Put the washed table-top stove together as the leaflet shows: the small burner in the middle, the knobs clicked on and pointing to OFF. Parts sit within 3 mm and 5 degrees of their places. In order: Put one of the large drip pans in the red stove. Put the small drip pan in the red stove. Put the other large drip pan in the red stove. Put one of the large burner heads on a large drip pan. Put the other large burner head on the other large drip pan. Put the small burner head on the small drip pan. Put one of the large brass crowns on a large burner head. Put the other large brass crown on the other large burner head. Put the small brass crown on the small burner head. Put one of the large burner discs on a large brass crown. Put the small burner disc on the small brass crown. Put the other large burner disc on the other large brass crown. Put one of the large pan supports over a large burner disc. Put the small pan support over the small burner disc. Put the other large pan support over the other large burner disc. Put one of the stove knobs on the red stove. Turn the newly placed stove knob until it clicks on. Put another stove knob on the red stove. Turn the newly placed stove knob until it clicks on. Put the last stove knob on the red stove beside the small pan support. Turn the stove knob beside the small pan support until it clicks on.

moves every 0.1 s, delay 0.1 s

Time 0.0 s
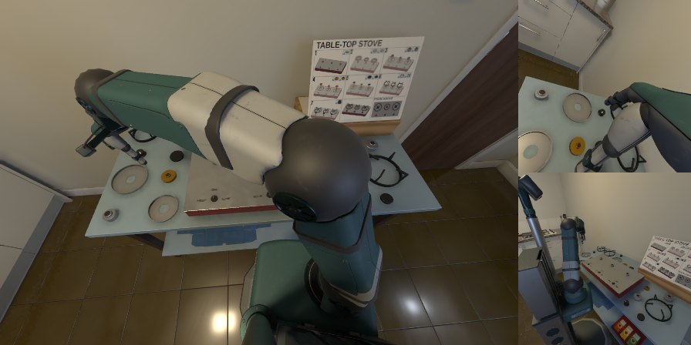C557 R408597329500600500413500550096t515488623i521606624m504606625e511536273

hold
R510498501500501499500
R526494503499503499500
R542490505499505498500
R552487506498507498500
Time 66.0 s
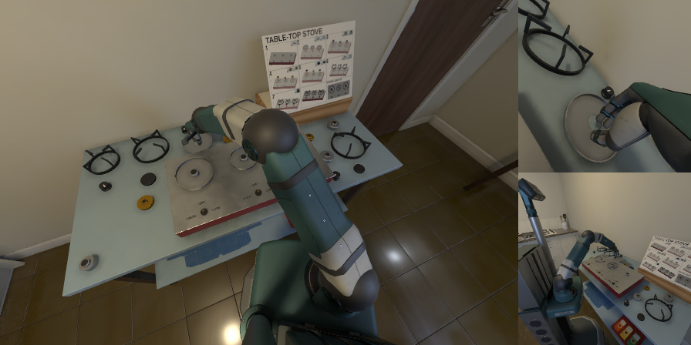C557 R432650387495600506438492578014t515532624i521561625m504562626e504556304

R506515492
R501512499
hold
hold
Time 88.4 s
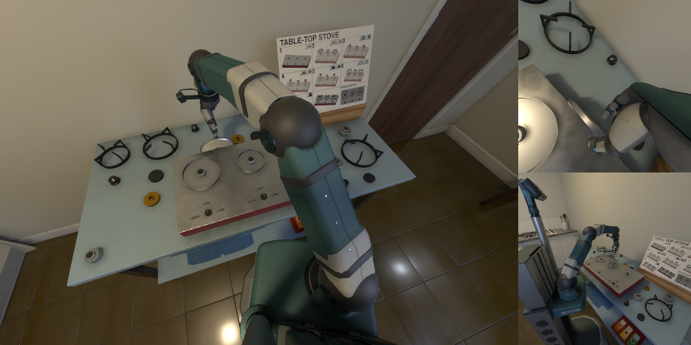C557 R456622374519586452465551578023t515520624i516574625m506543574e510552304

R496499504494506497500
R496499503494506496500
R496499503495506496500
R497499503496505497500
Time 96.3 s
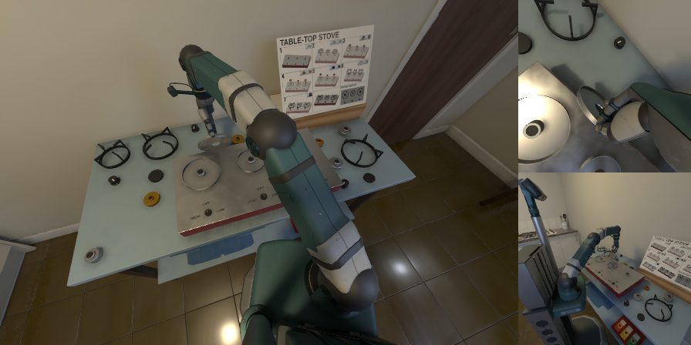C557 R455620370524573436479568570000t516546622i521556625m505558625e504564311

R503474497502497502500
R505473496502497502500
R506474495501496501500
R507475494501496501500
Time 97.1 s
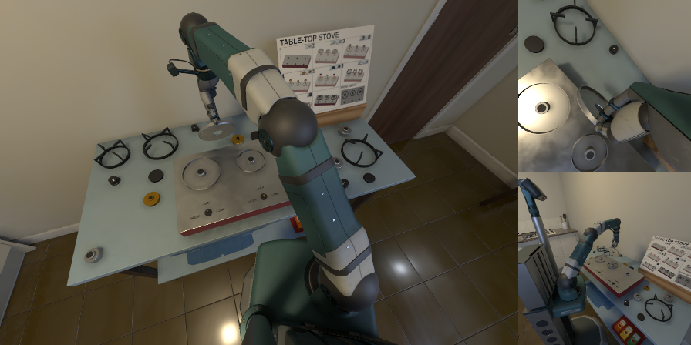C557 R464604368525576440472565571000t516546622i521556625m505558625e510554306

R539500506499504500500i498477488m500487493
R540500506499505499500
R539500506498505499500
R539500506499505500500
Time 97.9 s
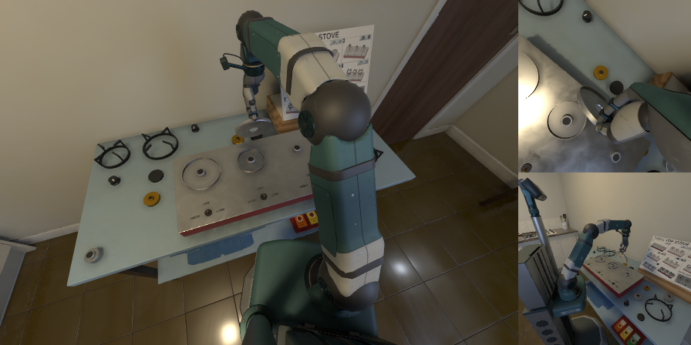C557 R496604373517574435483567572000t516546622i522556625m504557625e525545303

R539500505499505500500
R539500505499506500500
R539500506498506500500
R539500506498506500500
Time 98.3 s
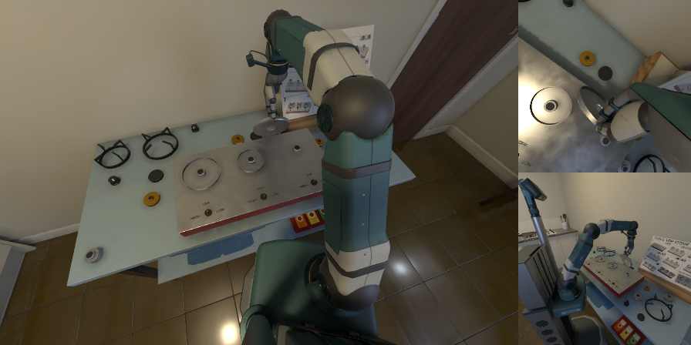C557 R512605375511573432489569572000t516546622i522556625m504557625e532543303

R539500506499505500500
R539500506499505500500
R534502505499505500500
R527505504499504500500
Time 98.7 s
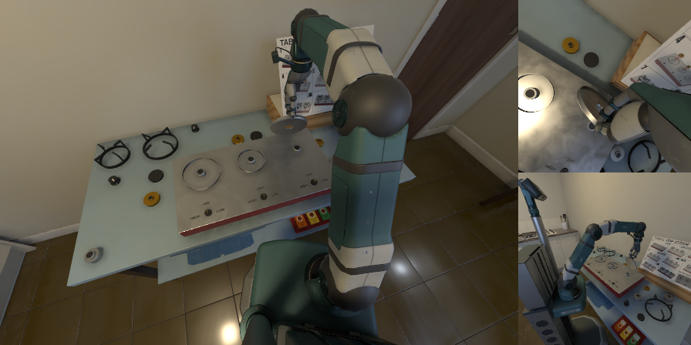C557 R529605377506571430494570571000t516546622i522556625m504557625e539544305

R517508497501502500500
R508511486504501500500
R502512478508501500500t506527485
R501511477510500500500
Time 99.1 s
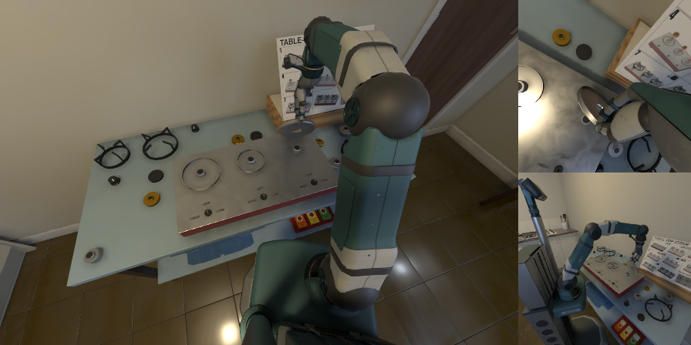C557 R535609374503573432497568573000t516546622i522555625m504557624e542542302

R501510481511500500500
R501508486510500500500
R501506488510500500500
R501505488510500500500
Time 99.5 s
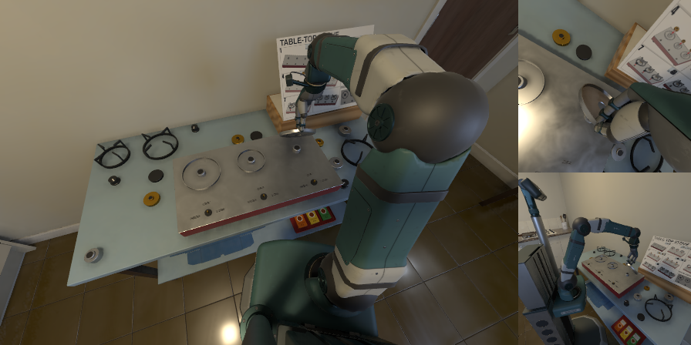C557 R535613367503583444496556582000t516545623i522555624m504556624e543534288

R501506488511500501500
R501506489511500501500
R501507489510500500500
R501508489510500500500
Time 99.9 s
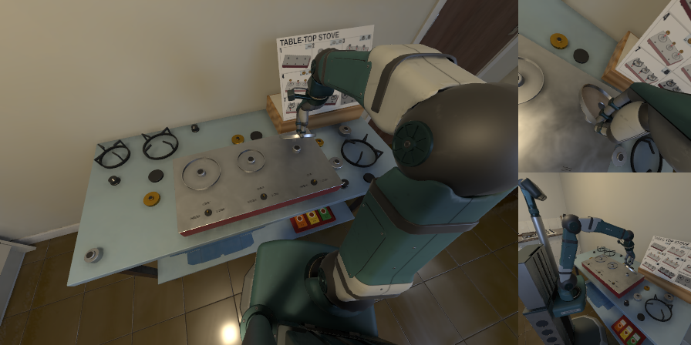C557 R536616363502590457496543590000t516545623i522555624m504556624e543530277

R501508489510500501500
R501508490510500501500t505529484m500490495
R501509490510500501500
R501509491511500501500
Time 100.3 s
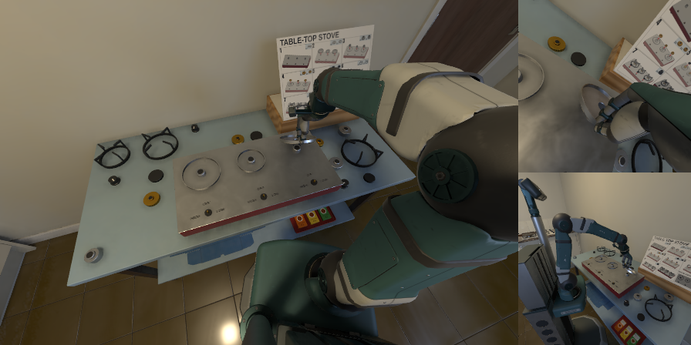C557 R536620359501596471496529595000t516545623i521555624m504556624e544527267

R501509491511500501500
R501509491510500501500
R501509492509500500500
R501507493507500500500
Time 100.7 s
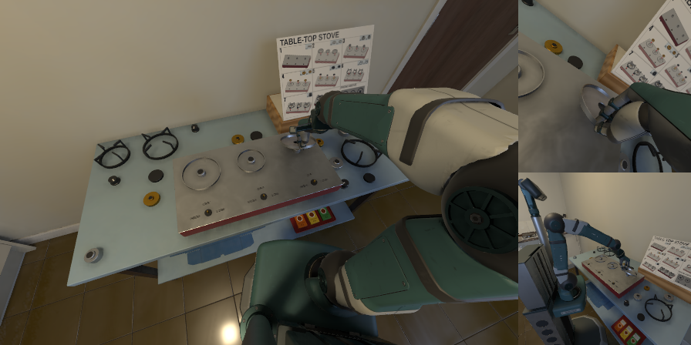C557 R536624356501599485496515599000t516545623i521555624m504556624e544527258

R501505496505500500500
R500502498
hold
hold
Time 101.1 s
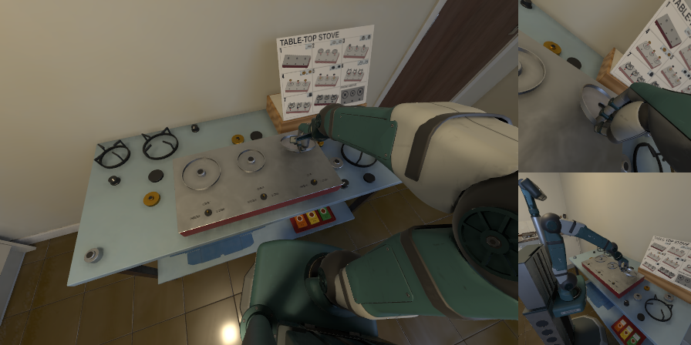C557 R536625355501600492495508600000t516545623i521555624m504556624e544526254

hold
R500502499502500500500
R499505497503500500500
R499506496504500500500
R499506497505500500500
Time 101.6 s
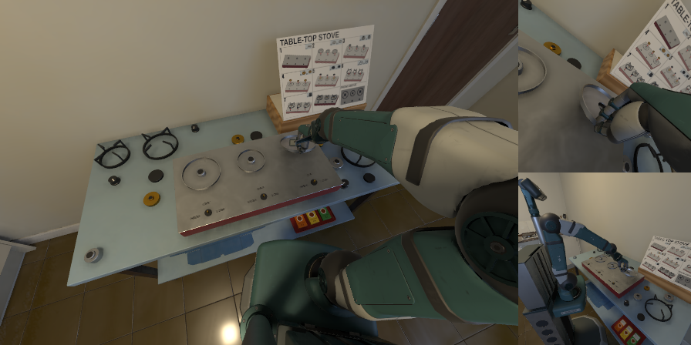C557 R536627354500600494495506600000t516545623i521555625m504556624e544526254

R499505497505500500500
R499505497504500500500
R500505497504500500500
R500505498504500500500
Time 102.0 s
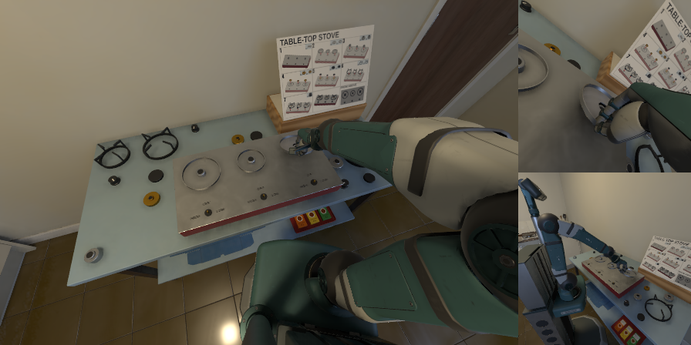C557 R536629353500600501495499600000t516545623i521555625m504556624e544527252

R500506495504500500500
R500506493504500500500
R501508493
R501511496
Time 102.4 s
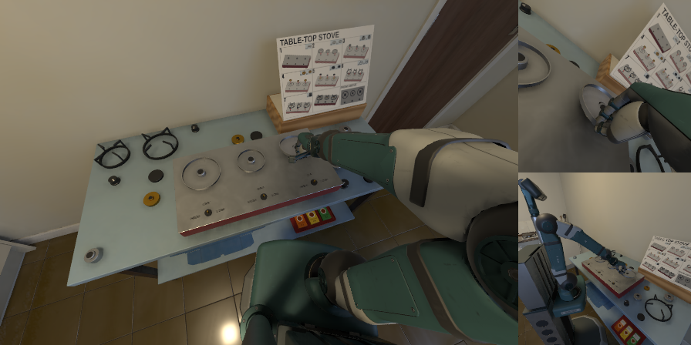C557 R536631352500600507495493600000t516545623i521555624m504556624e544527250

R500513500
R500513501
R500513502
R500512502
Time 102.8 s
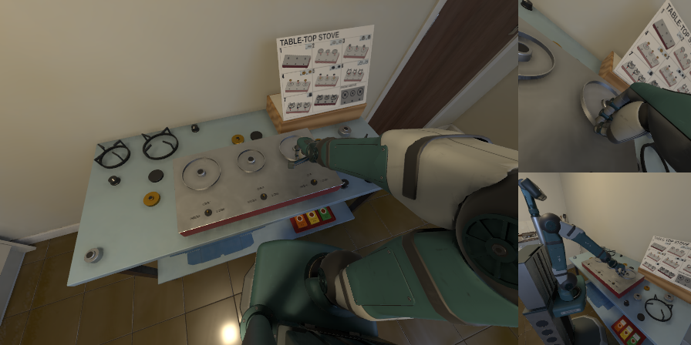C557 R536636351500600507495493600000t516544623i521554624m504555624e544526254

R500507502t504531482m501492496
hold
hold
R500500500
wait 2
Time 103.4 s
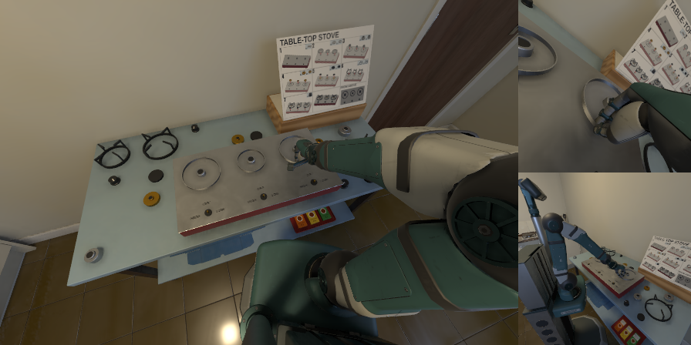C557 R535639351499600507495493600000t516543623i521553624m504554623e544527256

hold
R500500500
R500500500500500500500
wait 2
Rt503524488i499486493m500495497
Rt501507497i499496498m500499499
Rt500499500i499501500m500501500
Rt499497500i499503500m500503500
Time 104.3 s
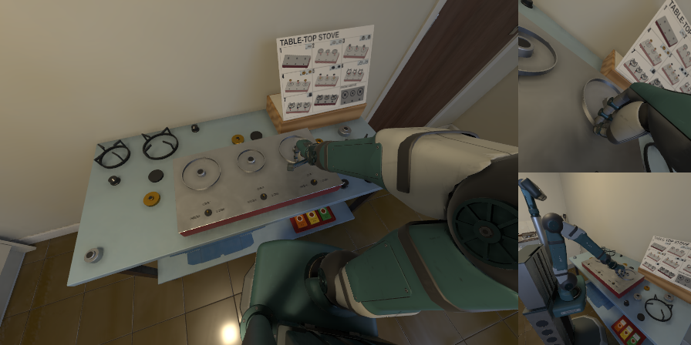C557 R535639351499600507495493600000t516542624i523553624m504554623e544527256

Rt500496500i500505500m500504500
Ri500504500m500504500
Rm500501500
hold
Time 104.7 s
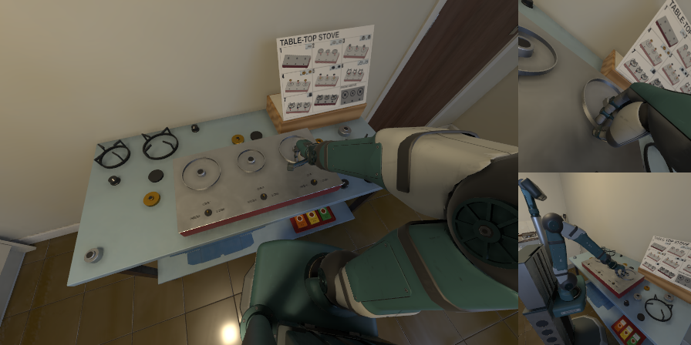C557 R535639351499600507495493600005t516538624i522558624m504559623e544527256

R500499500
R500493501
R501487502t500497500
R501482502t499496500i500501501m500502501
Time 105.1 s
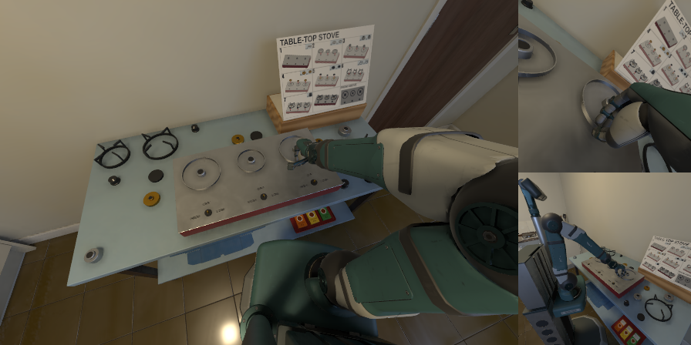C557 R535637351499600507495493600006t516537624i521559624m504558623e544527255

R500483501t499496501
R500489500i500502501m500502501
Rm500502501
hold
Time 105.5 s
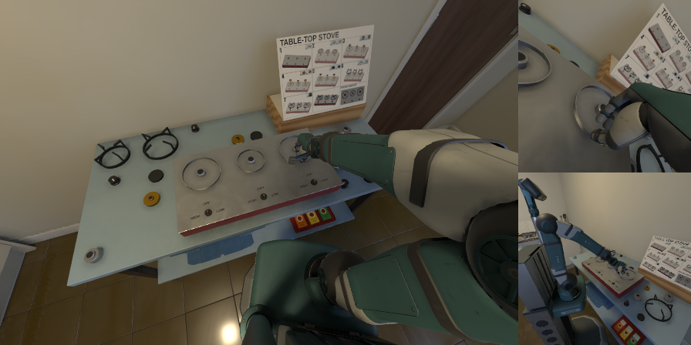C557 R536631352500600507495493600012t515533624i521560625m504560624e544527250

hold
Rt500499500i500501501
Rt500494501i499508502m500496497
Rt500480502i498523503m501485484
Rt500466501i496535500m502481465
Rt500464497i495534496m502488458
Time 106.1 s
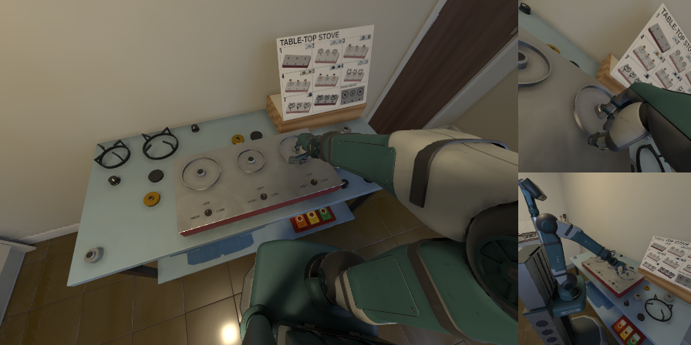C557 R536632352500600507495493600028t515520626i520577628m505550614e544527250

Rt500474496i496521495m501498469
Ri498510497m500502485
hold
hold
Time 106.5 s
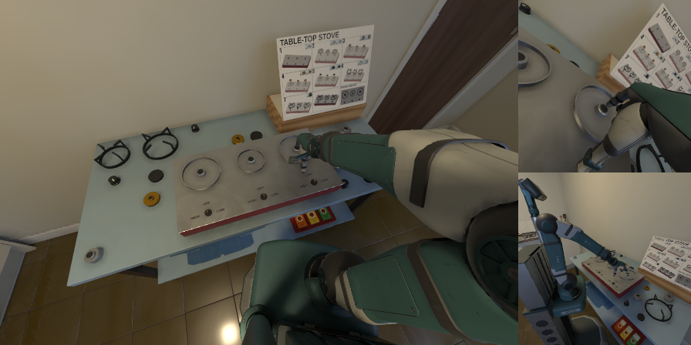C557 R536632352500600507495493600071t515489623i516606624m506544575e544527250

hold
R513498504499504500500t500506501i499488502
R528496507499508500500t500511502i499483502
R540495511498511500500t500515501
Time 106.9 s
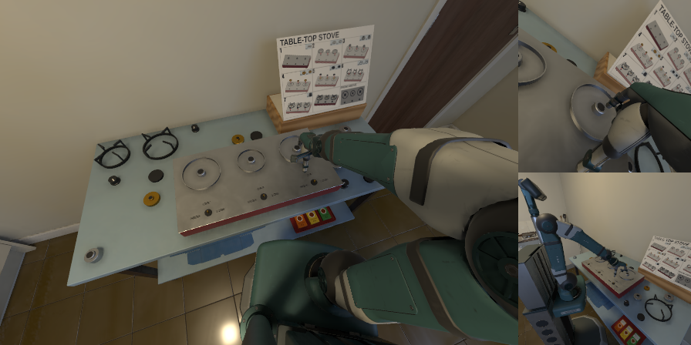C557 R539631353500600506499494600065t515491624i515599625m506544575e544527251

R547494512498513500500t500506501i500497501m500500499
R552494513498514500500t500517501i501486501m500500497
R554495514498513500500t500502499i500498499m501500500
R554501513497512500500t500499499i500502499m500500501
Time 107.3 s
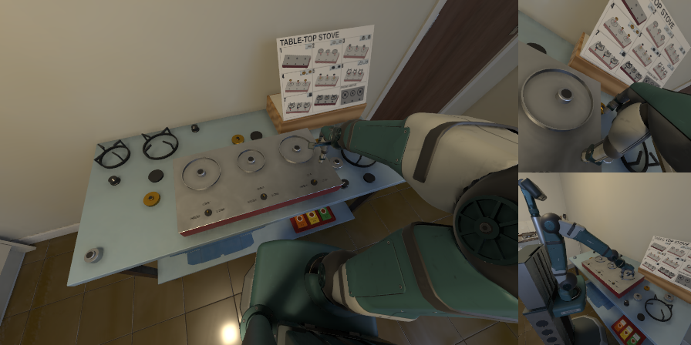C557 R557629358500600504517496598041t515507626i515584627m506544573e544526254

R552510513498512500500t500499499i500502499m500500501
R545523510499510500500t500499500i500502500
R535534507499507499500
R523537504499504499500t500499500
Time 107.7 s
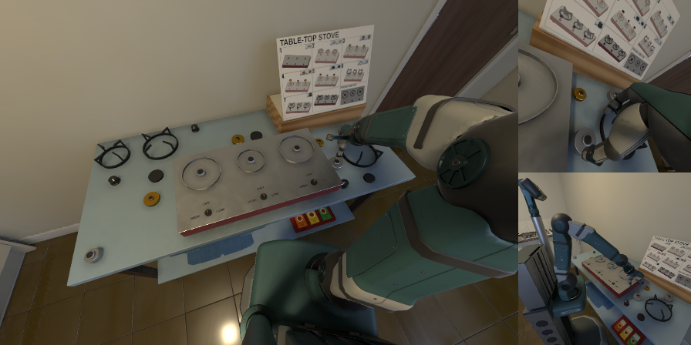C557 R575635362499600501532500595045t515505625i515587626m506544574e548527266

R513535502
R506530500
R503523499
R502513499
